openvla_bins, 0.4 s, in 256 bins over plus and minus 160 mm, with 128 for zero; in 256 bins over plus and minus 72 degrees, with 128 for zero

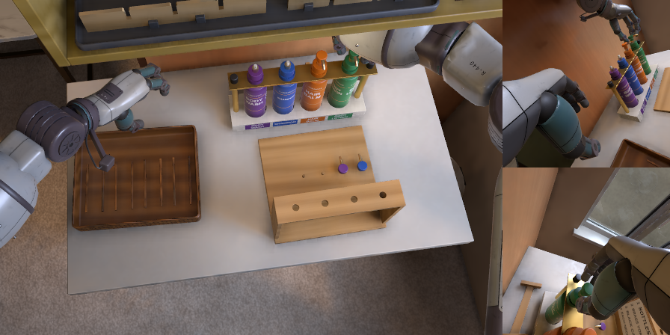R 230 -264 1090, 4 34 94, 98 15 -10, 33, tips 21 32 153, 30 85 155, 6 85 155. L -217 -130 1030, 18 8 98, -54 84 4, 67, tips 22 -14 153, 30 -102 155, 6 -102 154. Base. Camera 1195, 0 -34 -94

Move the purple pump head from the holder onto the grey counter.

128 125 119 128 128 128 68 128 128 128 128 128 128 128 128 128 128 128 128 128 128 128 144 128 128 128 128 128 128 128 128 128 128 128 128
